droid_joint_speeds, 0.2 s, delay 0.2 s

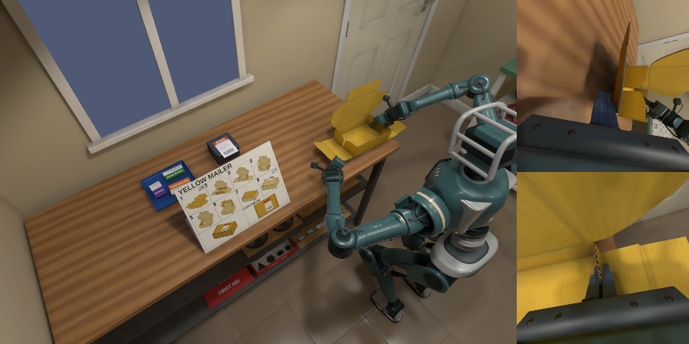R joints 121 30 -125 104 -103 52 82, 562 -117 889, 56 7 -82, -1 -100 -9, 2. L joints 113 80 -121 122 -79 23 49, 481 224 904, 59 -62 -51, -2 -65 76, 0. Torso joints 260. Base. Camera -163 1001 2095, 53 -31 -79, -56 -83 -5

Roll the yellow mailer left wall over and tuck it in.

[0.04, -0.03, -0.02, 0.00, 0.04, 0.01, 0.01, 1.00, 0.30, -0.68, -0.14, -0.21, -0.23, -0.10, 0.75, 0.88, -0.007, 0.000, 0.000, 0.00]
